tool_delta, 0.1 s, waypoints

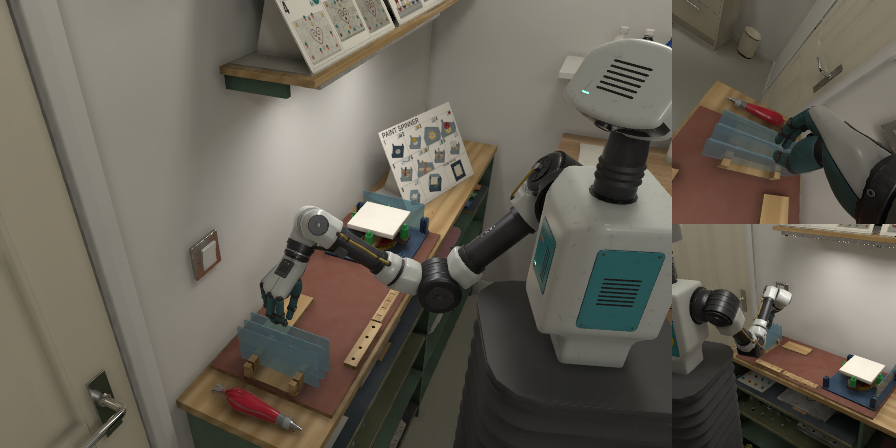R -122 817 894, -4 100 -5, -61 -7 -79, 9, tips 15 35 125, 24 59 125, 6 59 126, -10 40 66, -21 39 60. Base. Camera 970, -1 54 84, 100 1 0

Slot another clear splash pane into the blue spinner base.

R507533502499501483501m500501499r500500500l500500500 B500500500
